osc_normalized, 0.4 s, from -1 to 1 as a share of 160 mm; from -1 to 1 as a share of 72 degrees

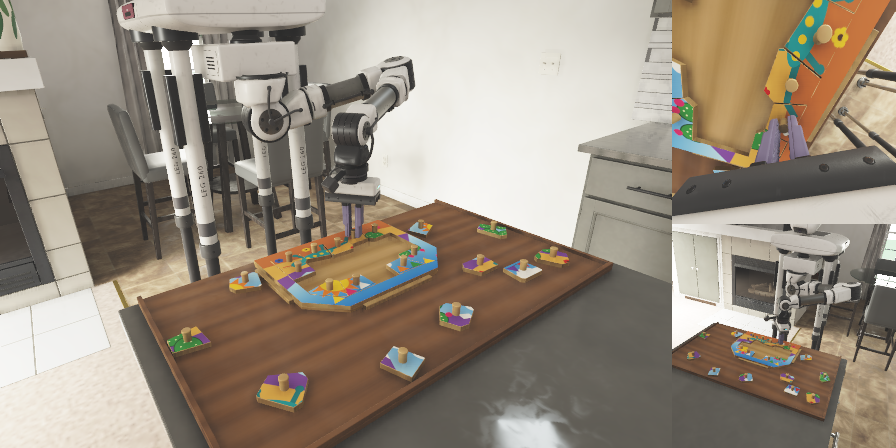R 547 41 956, 0 0 -100, -81 -58 0, 12. Base. Camera 1248 -471 1358, -76 51 -40, 57 82 -4

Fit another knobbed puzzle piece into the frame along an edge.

[0.000, 0.000, 0.000, 0.000, -0.001, 0.000, 0.50, 0.000, 0.000, 0.000]
